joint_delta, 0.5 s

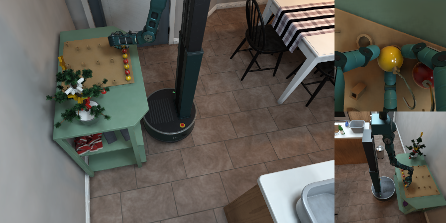R joints 20 7 71 -65 -82 -84, 333 -259 858, -16 -38 -91, 21 89 -41, 35, tips 0 -26 152, 23 13 152, -23 13 152. Torso joints 830. Base. Camera 288 1121 2048, -12 -52 -85, -98 20 2

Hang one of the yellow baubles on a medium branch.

R502500501502501497509t500496500i504502500m496502500
